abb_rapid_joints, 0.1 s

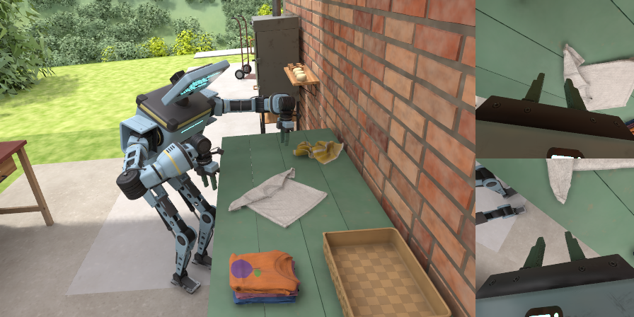R joints 105 55 -62 120 -89 103 -20, 447 -244 941, 2 9 -100, 99 -11 1, 40. L joints 109 47 -64 91 89 -104 -87, 548 275 945, -4 -13 -99, 76 -65 6, 40. Torso joints 366. Base. Camera 1312 -1241 1717, -52 73 -45, 84 54 -9
T_ROB_R: MoveAbsJ [104.6,54.6,-61.7,119.6,-89.0,103.0,-20.4], vmax, fine, tool0;
T_ROB_R: g_MoveTo 40.2;
T_ROB_L: MoveAbsJ [108.6,46.6,-63.8,91.4,89.4,-104.4,-86.8], vmax, fine, tool0;
T_ROB_L: g_MoveTo 39.8;
Set_torso [365.9];
Set_base [0.0,0.0,0.0];

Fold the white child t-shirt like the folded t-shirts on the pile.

T_ROB_R: MoveAbsJ [104.7,53.8,-61.8,119.0,-89.4,103.1,-18.3], vmax, fine, tool0;
T_ROB_L: MoveAbsJ [108.7,46.1,-63.9,90.8,89.2,-104.5,-87.4], vmax, fine, tool0;
Set_base [-0.1,0.0,0.0];
